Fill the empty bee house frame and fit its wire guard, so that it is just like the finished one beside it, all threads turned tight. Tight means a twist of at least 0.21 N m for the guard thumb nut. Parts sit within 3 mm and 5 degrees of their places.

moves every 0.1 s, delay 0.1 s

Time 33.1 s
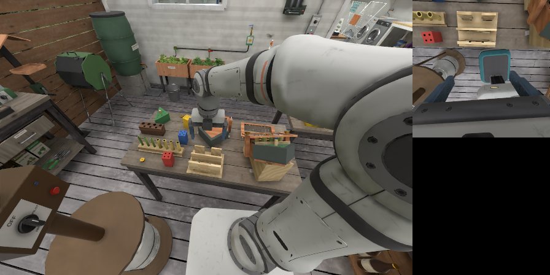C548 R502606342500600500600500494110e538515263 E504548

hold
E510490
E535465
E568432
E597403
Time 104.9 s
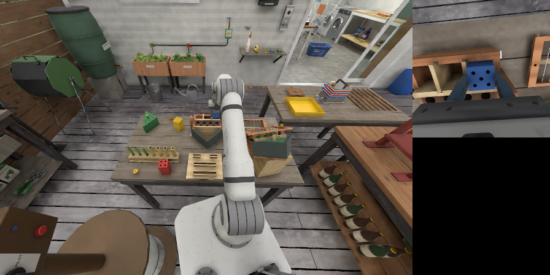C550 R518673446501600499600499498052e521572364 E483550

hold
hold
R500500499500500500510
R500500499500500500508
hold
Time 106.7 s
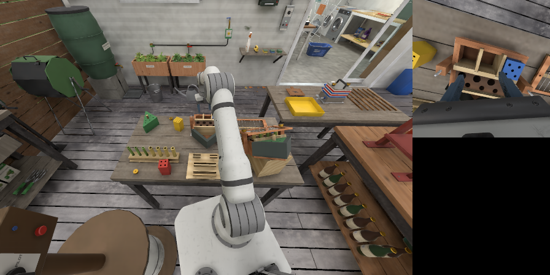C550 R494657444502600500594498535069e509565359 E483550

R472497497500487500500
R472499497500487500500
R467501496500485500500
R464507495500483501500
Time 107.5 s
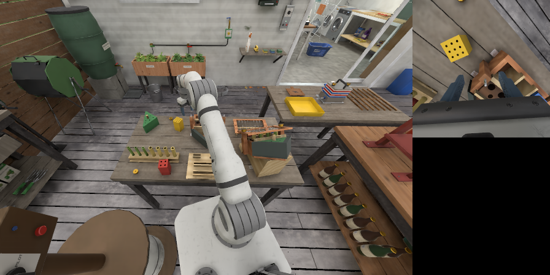C550 R465660441501600500567499574069e494571358 E483550

R463520496500483501500
R471515497500487501500
R481510497500492500500
R491504498500496500500
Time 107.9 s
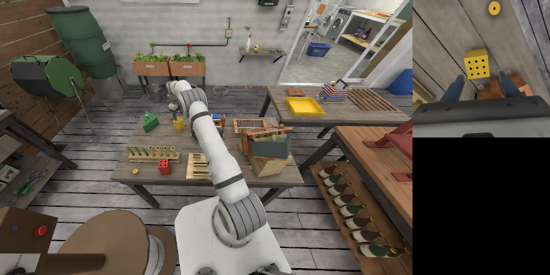C550 R450669439501600500547500588069e486580359 E483550

R498501500
hold
hold
R500505499
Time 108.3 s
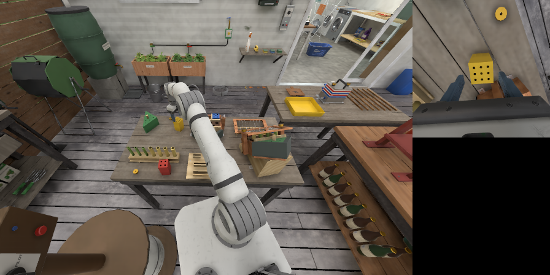C550 R447670439501600500544500590069e485582359 E483550

R500511500
R500515500
R500514500
R501508500
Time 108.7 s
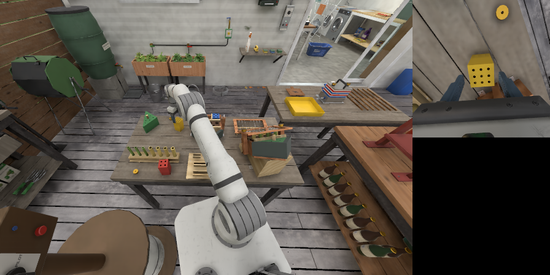C550 R447674439501600500544500590069e485584360 E483550

hold
hold
R500500499500500500460
R500500499500500500460
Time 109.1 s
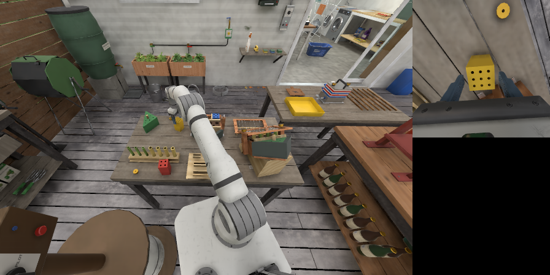C550 R447676439501600500544500590069e484585360 E483550

R500499500500500500460
R500499500500500500460
R500500500500500500490
R500499500500500500490
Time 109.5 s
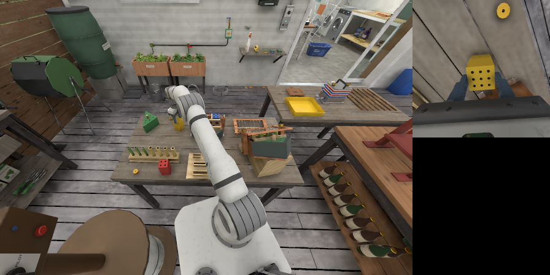C550 R447676439501600500544500590052e484585360 E483550

R500499500500500500490
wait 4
R500492500
R501483500
R504469500
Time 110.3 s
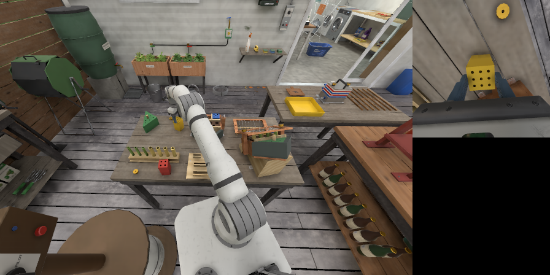C550 R447674439501600500544500590052e485585360 E483550

R508457501500498500500
R513450501500497500500
R518449502500496500500
R521450503500495500500
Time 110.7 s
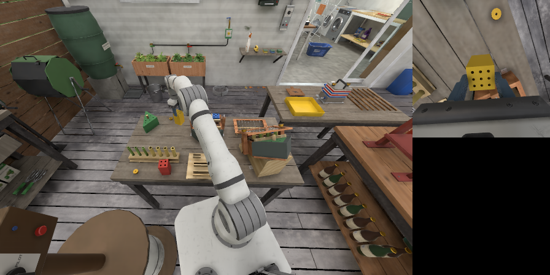C550 R451656439501600500541500591052e487576358 E483550

R522451503500495500500
R523457503500495500500
R523465503500495500500
R520478503500496500500
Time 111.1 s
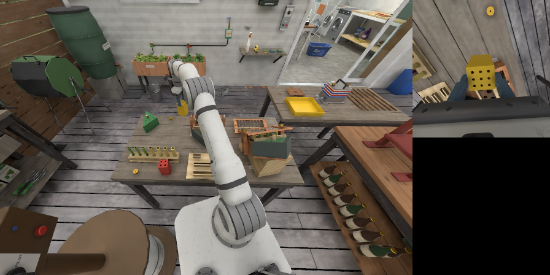C550 R462636441500600500533500594052e495565355 E483550

R519489503500496500500
R526496504500494500500
R537499506500492500500
R547503507500490500500
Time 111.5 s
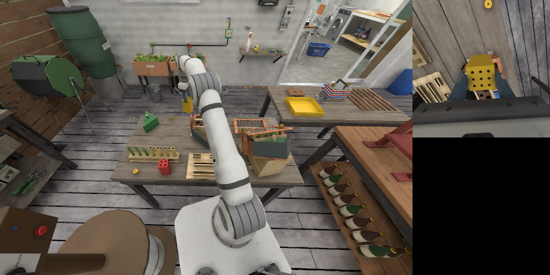C550 R471633442500600500527500596052e499563355 E483550

R552506507500489499500
R552510508500489499500
R549515507500489500500
R539524506500491500500
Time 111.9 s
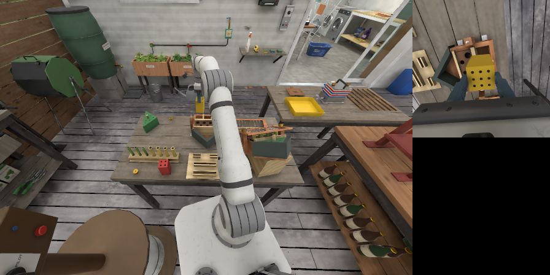C550 R492636446501600500511500599052e508560356 E483550

R528529504500494500500
R514527502
R505520501
R500510499
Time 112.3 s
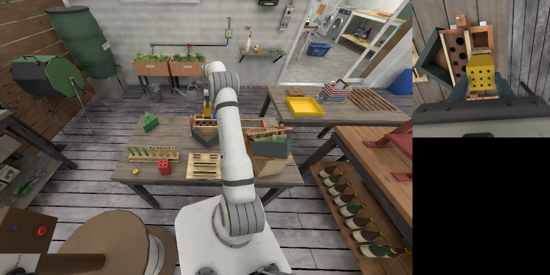C550 R502648447500600499503501600052e514563359 E483550

R500503499
hold
hold
R500500500
R500502500
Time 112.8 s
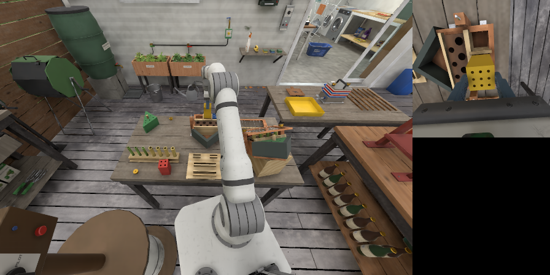C550 R503650447500600499504501600052e514564359 E483550

R500505500
R500507500
R500508500
R500508499
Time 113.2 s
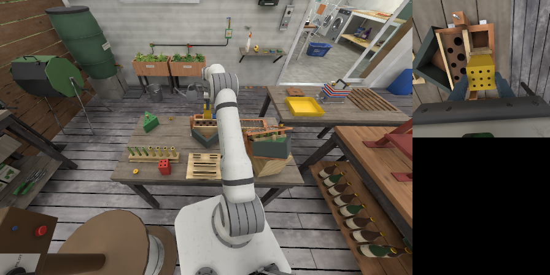C550 R503652447500600499504501600052e514565360 E483550

R500508499
R500508499
R500509500
R501511500
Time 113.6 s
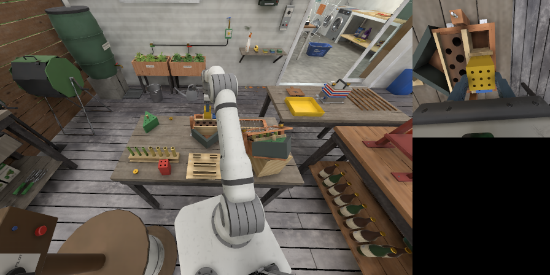C550 R502656447500600499504501600052e514566360 E483550

R501518500
R500525500
R500529500
R500527500
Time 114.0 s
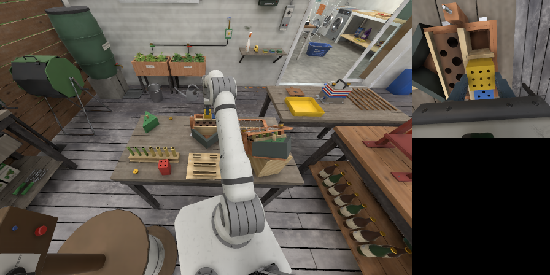C550 R503665447500600499504501600052e514570362 E483550

R500521499
R500514499
R500506500
R500502500
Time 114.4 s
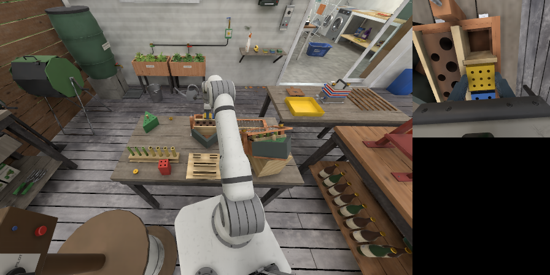C550 R503673447500600499504501600052e514574364 E483550

hold
hold
R500500499500500500510
R500500499500500500508
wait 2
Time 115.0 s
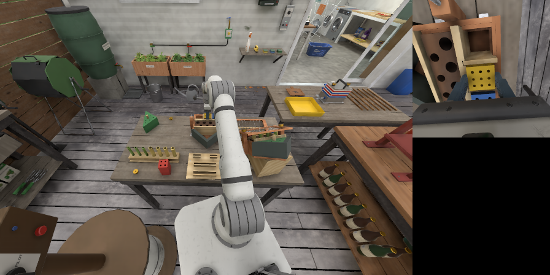C550 R503673447501600500503500600052e513574364 E483550

hold
hold
R500496500
R500489500
R498480497500500500509
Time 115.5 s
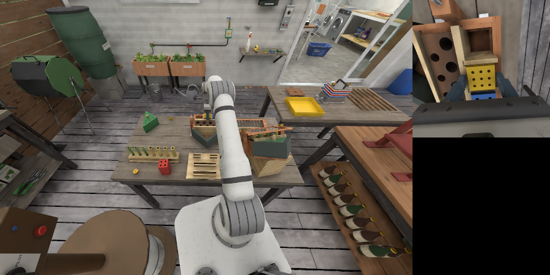C550 R503673447501600499503501600060e513574364 E483550

R495472491
R488474481500499500500
R480485469
R474495460500499500500
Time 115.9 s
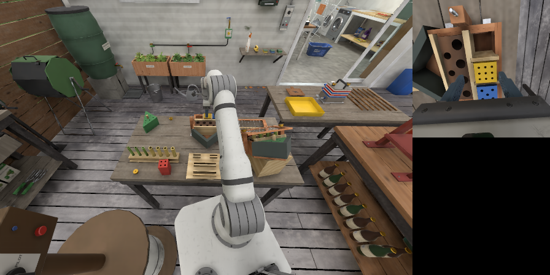C550 R500663443500600500503500600069e512566360 E483550

R472499456500498500500
R471500454
R471501454
R471501455500499500500
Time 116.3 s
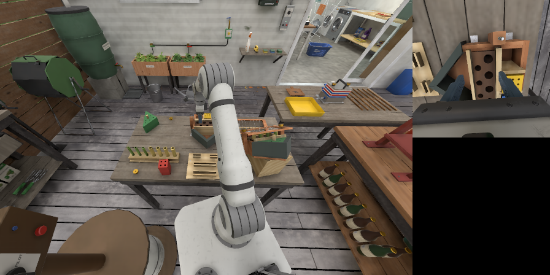C550 R489662425501600500501500600069e507553350 E483550

R471501455500498500500
R471500454499498500500
R471501454499498500500
R471501455
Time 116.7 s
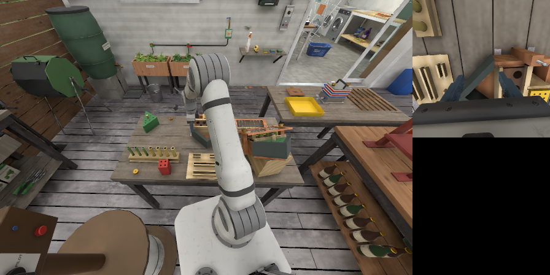C550 R476663406501600500499500600069e501544340 E483550

R471501455500499500500
R471501455500498501500
R471501454
R471501454499498500500
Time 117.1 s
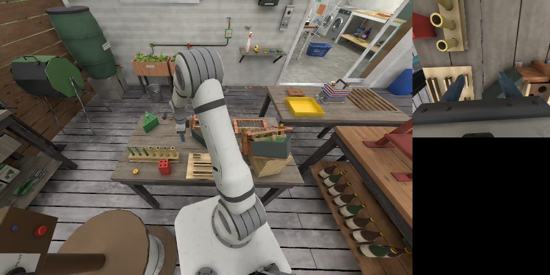C550 R464663387501600501496500600069e495538330 E483550

R470501455
R470502455
R471503454500498501500
R473506456
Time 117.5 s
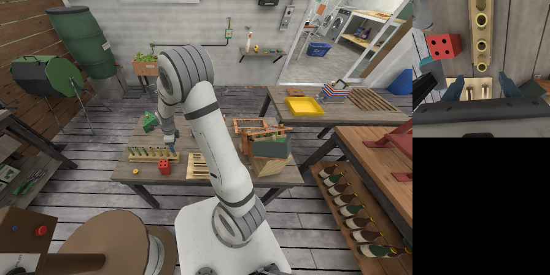C550 R451664367501600500495500600069e488535320 E483550

R475510460
R479512468499499500500
R485511478
R492507487
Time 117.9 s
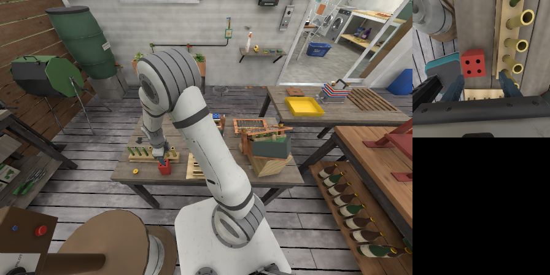C550 R441668351500600500493500600069e482534314 E483550

hold
R500501499
hold
hold
